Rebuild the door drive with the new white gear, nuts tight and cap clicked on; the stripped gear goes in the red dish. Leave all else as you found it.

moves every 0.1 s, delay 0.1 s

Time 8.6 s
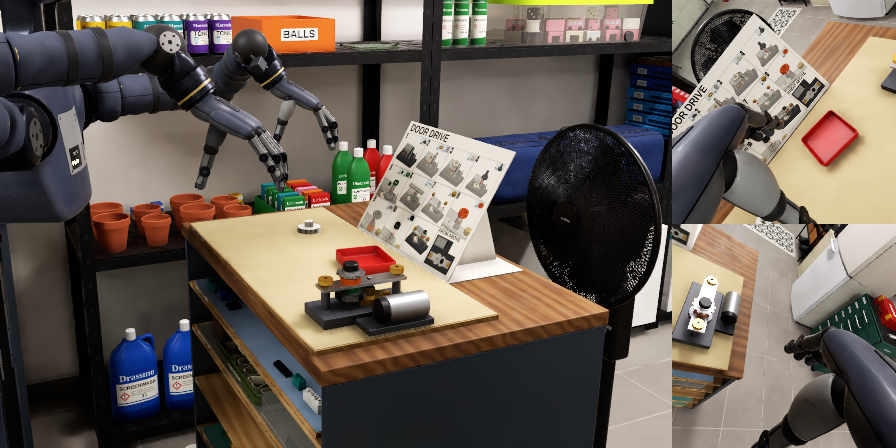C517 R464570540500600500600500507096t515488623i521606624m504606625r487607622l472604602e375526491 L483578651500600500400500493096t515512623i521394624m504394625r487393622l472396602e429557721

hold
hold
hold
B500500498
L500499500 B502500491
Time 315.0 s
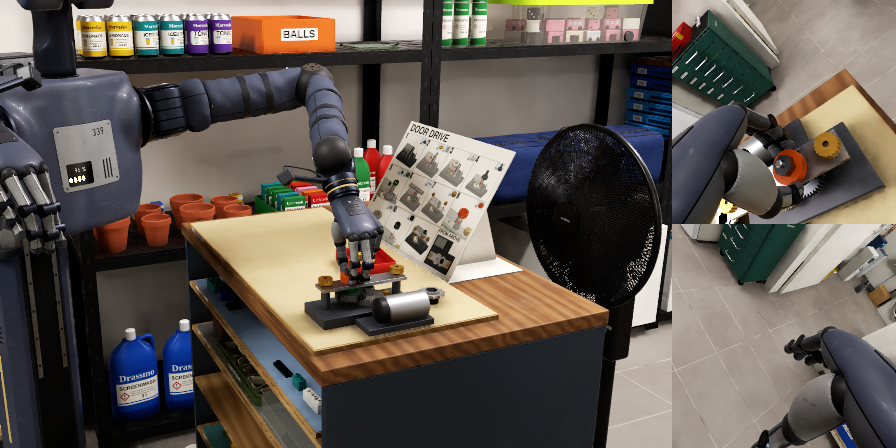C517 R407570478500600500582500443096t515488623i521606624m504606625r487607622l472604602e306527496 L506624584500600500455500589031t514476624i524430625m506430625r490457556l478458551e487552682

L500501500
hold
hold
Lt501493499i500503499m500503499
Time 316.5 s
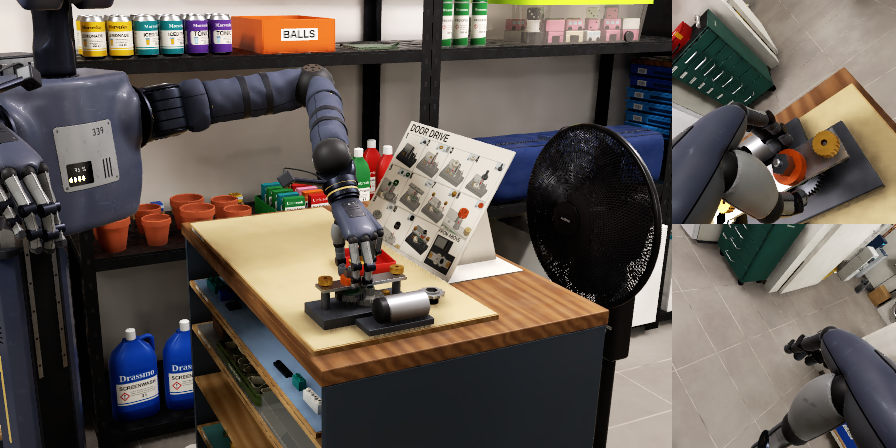C517 R407570478500600500582500443096t515488623i521606624m504606625r487607622l472604602e306527496 L506624584500600500455500589050t515486624i524421625m506421625r490460562l478461558e487552682

L500479500r500500502
L499474500r500500502
L505475503t500506500i500494500m500494500r500500502
L517482507r500500502
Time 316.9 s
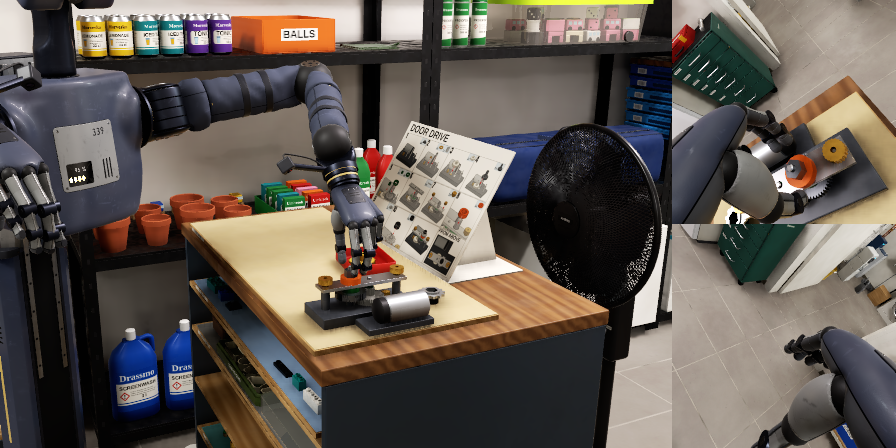C517 R407570478500600500582500443096t515488623i521606624m504606625r487607622l472604602e306527496 L506615584500600500455500589050t515486624i524421625m507421625r490460564l478461559e486549684

L531492513
L544503519500501500500
L552511523e500505502
L554513524500501500500
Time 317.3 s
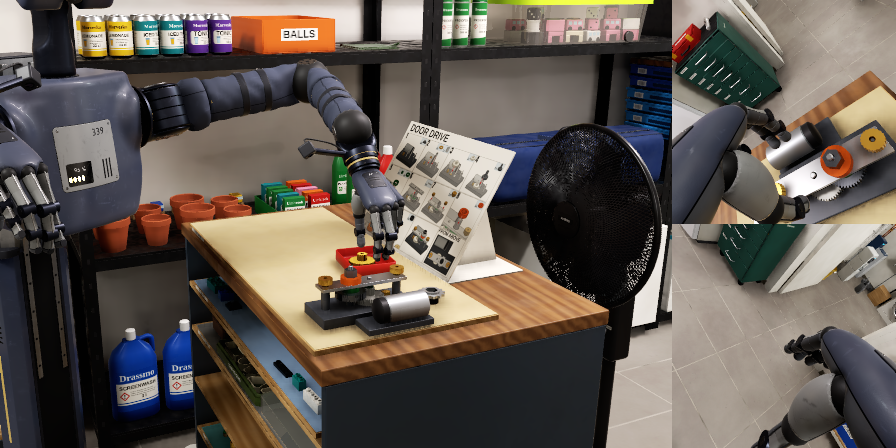C517 R406570478500600500582500443096t515488623i521606624m504606625r487607622l472604602e306527496 L521613590500600500456500590061t515491624i524415625m507415625r490460566l478461559e485551686

L550512522500502500500
L543513520
L533513515
L519515508
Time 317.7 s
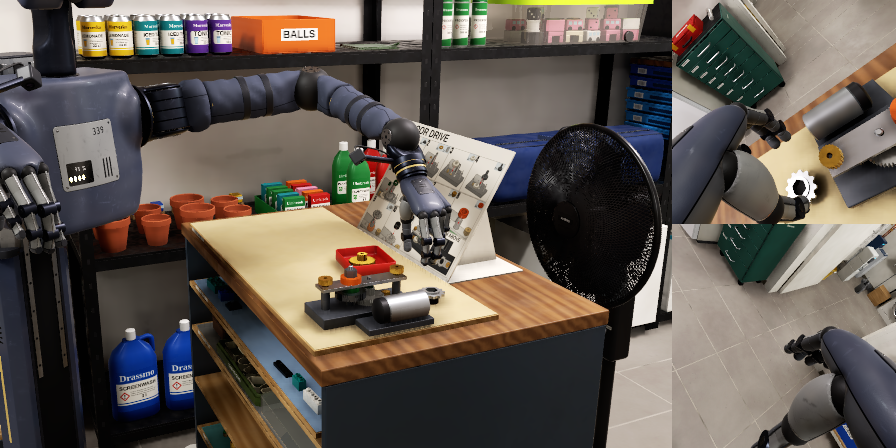C517 R407570478500600500582500443096t515488623i521606624m504606625r487607622l472604602e306527496 L542619599499600500457500590061t515491624i524415625m507415625r490460566l478461559e487555684

L508512503
L503505501
hold
hold
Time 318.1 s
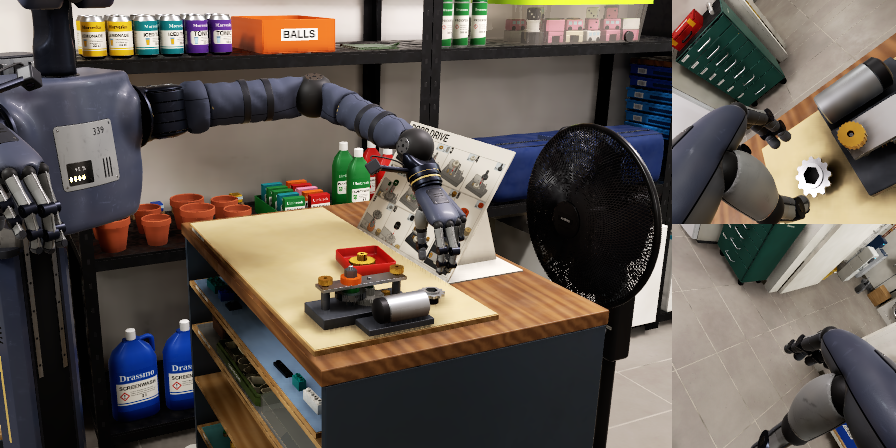C517 R407570478500600500582500443096t515488623i521606624m504606625r487607622l472604602e306527496 L546623601500600500457500590061t515491624i524415625m507415625r490460566l478461559e487557683

hold
L499509500500501499500
L499519500
L499525501
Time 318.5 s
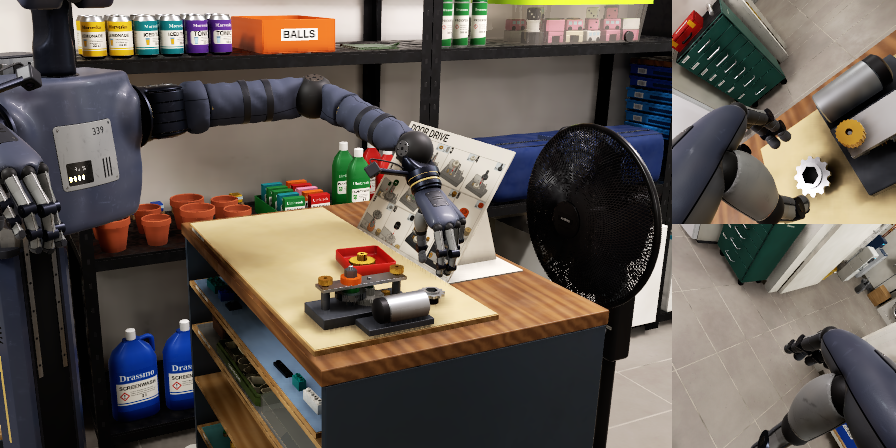C517 R406570478500600500582500443096t515488623i521606624m504606625r487607622l472604602e306527496 L545627601500600500458500591061t515491624i524415625m507415625r490460566l478461559e488558682

L500526500e502508494
L500524500e502506494
L500520500
L500512501
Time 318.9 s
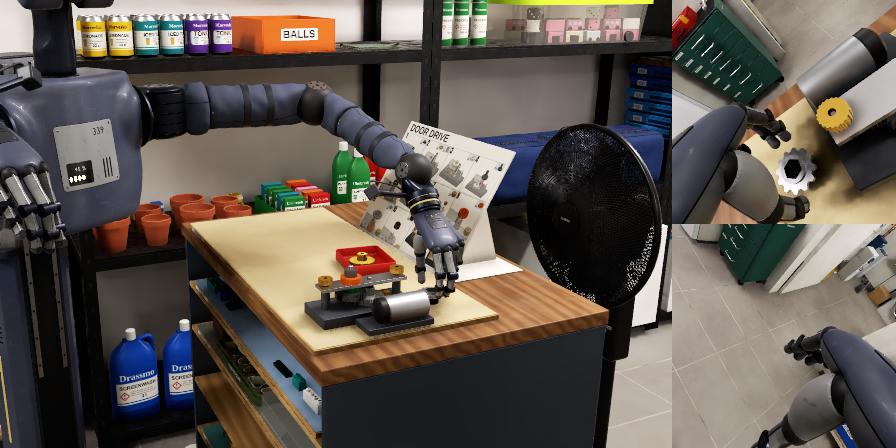C517 R407570478500600500582500443096t515488623i521606624m504606625r487607622l472604602e306526496 L545637601500600500458500591061t515491624i524415625m507415625r490460566l478461559e488562680

L500504500
hold
Lt500494500i500505500m500504500
Lt500486500i500512500m500512500
Li500512500m500512500
